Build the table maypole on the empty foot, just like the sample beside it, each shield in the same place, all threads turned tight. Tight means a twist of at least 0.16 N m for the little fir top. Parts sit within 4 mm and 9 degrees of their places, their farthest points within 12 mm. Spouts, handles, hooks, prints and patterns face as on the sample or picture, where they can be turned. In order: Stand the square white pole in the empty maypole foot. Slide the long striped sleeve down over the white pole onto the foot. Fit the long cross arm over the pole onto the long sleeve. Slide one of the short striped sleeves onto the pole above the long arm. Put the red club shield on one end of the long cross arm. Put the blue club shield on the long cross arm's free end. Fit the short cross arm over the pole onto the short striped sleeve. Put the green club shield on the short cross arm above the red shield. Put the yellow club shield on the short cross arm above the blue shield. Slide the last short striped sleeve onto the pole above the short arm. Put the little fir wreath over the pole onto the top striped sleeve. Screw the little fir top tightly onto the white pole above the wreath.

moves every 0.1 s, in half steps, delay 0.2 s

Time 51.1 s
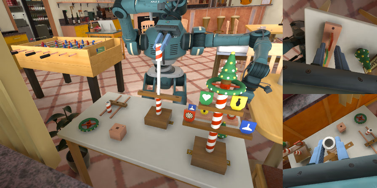C530 R516542414452571449426500568027e475501476 L609619406481598508460499408023e657547464

hold
hold
hold
R500516500
R500534500
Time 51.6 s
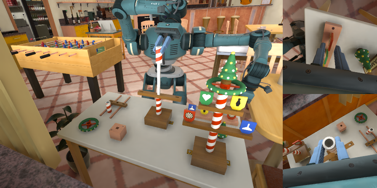C530 R516544414452571449426500568027e475502475 L609619406481598508460499408023e657547464

R500556498e500514488
R500572500e502518484
R500582500e501524480
R500586500e503528475
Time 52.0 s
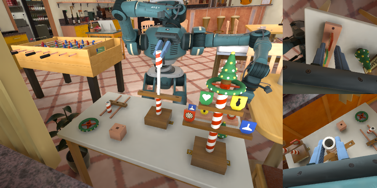C530 R516552414452571449427500568027e475505473 L609619406481598508460499408023e657547464

R500584500e505530477
R500582500
R500580500
R500572500
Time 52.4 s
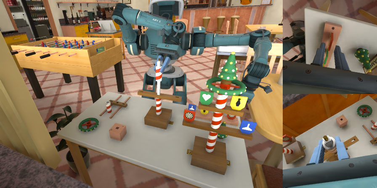C530 R516570414452571449427499568027e476511468 L609619406481598508460499408023e657547464

R500556500
R500536500
R500516500
hold
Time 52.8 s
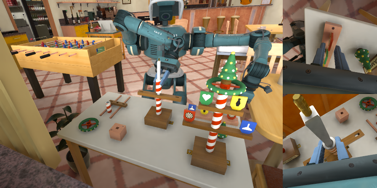C530 R516584414452571449427499568027e477517464 L609619406481598508460499408023e657547464

hold
hold
R500502500502500500510
R498502500502500500509
hold
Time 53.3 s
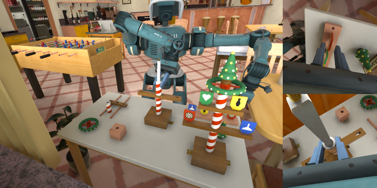C530 R516585414452571449427500568027e477517464 L609619406481598508460499408023e657547464

R500500500
R502500500500498500500
R502500500500492500500
R500500500500482500500
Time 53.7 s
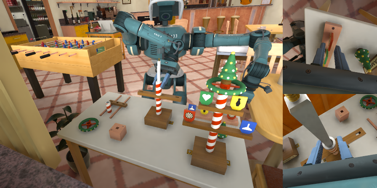C530 R516585414452572449426499568036e477517464 L609619406481598508460499408023e657547464

R500498500500474500500e475486509
R502498498500468500500
R502498498498464500500
R502502498500462500500
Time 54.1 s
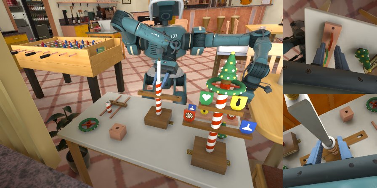C530 R516585414462571441416499554036e472515466 L609619406481598508460499408023e657547464

R502500498500462500500
R502500500500462500500
R502500500500462500500
R502500500500462500500
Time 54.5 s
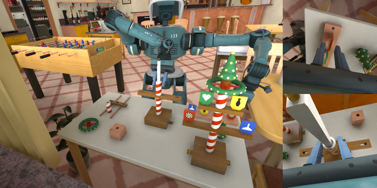C530 R517585414479571433404499529036e462515468 L609619406481598508460499408023e657547464

R502500500500462500500
R504500499500462500500
R504500498500462500500
R502502500500464500500
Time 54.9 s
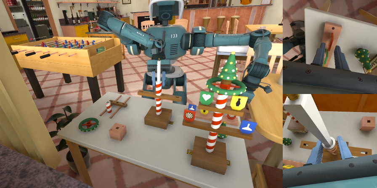C530 R517585414499571429400499501036e452516471 L609619406481598508460499408023e657547464

R502500500500464500500e460506521
R502500500500462500500
R502498500500462500500
R502500500500464500500
